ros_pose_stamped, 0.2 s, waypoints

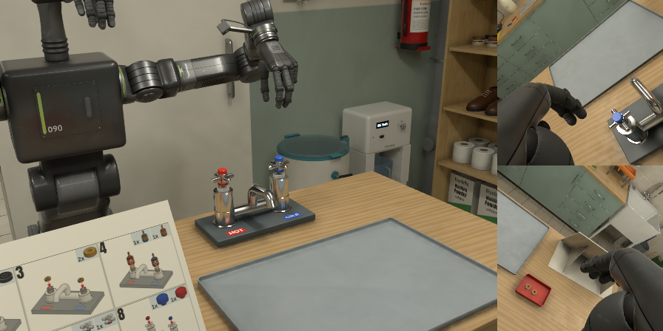R 434 39 1341, 0 0 -100, 100 0 0, 96, tips 15 -12 123, 21 106 124, 4 106 125, -13 107 122, -28 104 102. L 399 435 1127, 0 -1 -100, -100 0 0, 60, tips 15 -10 125, 24 -84 125, 6 -84 125, -10 -40 66, -22 -39 60. Camera 1453 -177 1402, -84 43 -34, 46 88 -4
right_pose: {position: {x: 0.4343, y: 0.0394, z: 1.3410}, orientation: {x: 0.707, y: 0.707, z: 0.000, w: 0.003}}
right_gripper: {position: 0.0960}
right_thumb: {thumb_x: 0.0149, thumb_y: -0.0120, thumb_z: 0.1231}
right_index: {index_x: 0.0211, index_y: 0.1056, index_z: 0.1242}
right_middle: {middle_x: 0.0039, middle_y: 0.1062, middle_z: 0.1253}
right_ring: {ring_x: -0.0125, ring_y: 0.1067, ring_z: 0.1216}
right_little: {little_x: -0.0282, little_y: 0.1044, little_z: 0.1022}
left_pose: {position: {x: 0.3989, y: 0.4350, z: 1.1267}, orientation: {x: 0.706, y: -0.708, z: 0.001, w: 0.004}}
left_gripper: {position: 0.0597}
left_thumb: {thumb_x: 0.0150, thumb_y: -0.0095, thumb_z: 0.1246}
left_index: {index_x: 0.0238, index_y: -0.0839, index_z: 0.1254}
left_middle: {middle_x: 0.0062, middle_y: -0.0845, middle_z: 0.1253}
left_ring: {ring_x: -0.0096, ring_y: -0.0399, ring_z: 0.0659}
left_little: {little_x: -0.0217, little_y: -0.0387, little_z: 0.0599}

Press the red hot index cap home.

right_pose: {position: {x: 0.4346, y: 0.0389, z: 1.3409}, orientation: {x: 0.707, y: 0.707, z: 0.000, w: 0.003}}
left_pose: {position: {x: 0.3984, y: 0.4374, z: 1.1280}, orientation: {x: 0.706, y: -0.708, z: -0.001, w: 0.003}}
left_gripper: {position: 0.0599}
left_thumb: {thumb_x: 0.0151, thumb_y: -0.0093, thumb_z: 0.1245}
left_index: {index_x: 0.0238, index_y: -0.0841, index_z: 0.1254}
left_middle: {middle_x: 0.0062, middle_y: -0.0846, middle_z: 0.1252}
left_ring: {ring_x: -0.0097, ring_y: -0.0398, ring_z: 0.0657}
left_little: {little_x: -0.0215, little_y: -0.0387, little_z: 0.0600}
